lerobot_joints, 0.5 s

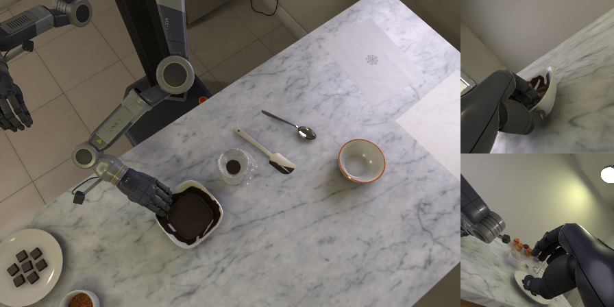R joints -97 8 116 114 68 -63 -65, 488 -118 180, 61 46 -64, 52 38 77, 32, tips 15 24 124, 21 70 125, 4 71 125, -12 71 122, -28 73 109. L joints 6 59 -83 43 0 -98 113, 640 240 44, 20 48 -86, -33 -79 -52, 0, tips 16 -44 123, 21 -61 125, 3 -57 125, -13 -59 121, -27 -62 109. Torso joints 680. Camera 799 465 1003, -34 -6 -94, -15 99 -1
{"right_j1.pos": -96.6, "right_j2.pos": 8.3, "right_j3.pos": 116.4, "right_j4.pos": 114.0, "right_j5.pos": 67.6, "right_j6.pos": -62.8, "right_j7.pos": -65.4, "right_grip.pos": 33, "right_thumb_x.pos": 15.0, "right_thumb_y.pos": 23.6, "right_thumb_z.pos": 124.4, "right_index_x.pos": 21.0, "right_index_y.pos": 70.5, "right_index_z.pos": 125.5, "right_middle_x.pos": 4.0, "right_middle_y.pos": 70.5, "right_middle_z.pos": 125.4, "right_ring_x.pos": -12.5, "right_ring_y.pos": 70.9, "right_ring_z.pos": 121.8, "right_little_x.pos": -27.6, "right_little_y.pos": 73.1, "right_little_z.pos": 109.2, "left_j1.pos": 5.8, "left_j2.pos": 59.4, "left_j3.pos": -83.0, "left_j4.pos": 43.2, "left_j5.pos": -0.4, "left_j6.pos": -98.5, "left_j7.pos": 112.7, "left_grip.pos": 0, "left_thumb_x.pos": 15.7, "left_thumb_y.pos": -43.8, "left_thumb_z.pos": 122.8, "left_index_x.pos": 20.6, "left_index_y.pos": -61.4, "left_index_z.pos": 125.1, "left_middle_x.pos": 3.5, "left_middle_y.pos": -57.0, "left_middle_z.pos": 124.6, "left_ring_x.pos": -12.8, "left_ring_y.pos": -59.0, "left_ring_z.pos": 120.8, "left_little_x.pos": -27.4, "left_little_y.pos": -61.9, "left_little_z.pos": 109.5, "t1.pos": 680.3}

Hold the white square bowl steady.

{"right_j1.pos": -96.6, "right_j2.pos": 8.2, "right_j3.pos": 116.4, "right_j4.pos": 114.0, "right_j5.pos": 67.6, "right_j6.pos": -62.7, "right_j7.pos": -65.4, "right_grip.pos": 33, "right_thumb_x.pos": 15.1, "right_thumb_y.pos": 23.7, "right_thumb_z.pos": 124.5, "right_index_x.pos": 21.0, "right_index_y.pos": 70.7, "right_index_z.pos": 125.4, "right_middle_x.pos": 4.0, "right_middle_y.pos": 70.8, "right_middle_z.pos": 125.4, "right_ring_x.pos": -12.5, "right_ring_y.pos": 70.9, "right_ring_z.pos": 121.8, "right_little_x.pos": -27.5, "right_little_y.pos": 72.9, "right_little_z.pos": 109.2, "left_j1.pos": -0.2, "left_j2.pos": 58.7, "left_j3.pos": -82.7, "left_j4.pos": 45.1, "left_j5.pos": 1.5, "left_j6.pos": -105.5, "left_j7.pos": 115.7, "left_grip.pos": 0, "left_thumb_x.pos": 15.5, "left_thumb_y.pos": -65.5, "left_thumb_z.pos": 111.9, "left_index_x.pos": 20.8, "left_index_y.pos": -49.4, "left_index_z.pos": 120.1, "left_middle_x.pos": 4.6, "left_middle_y.pos": -50.1, "left_middle_z.pos": 121.8, "left_ring_x.pos": -12.6, "left_ring_y.pos": -57.7, "left_ring_z.pos": 120.4, "left_little_x.pos": -26.5, "left_little_y.pos": -58.9, "left_little_z.pos": 108.5, "t1.pos": 680.2}
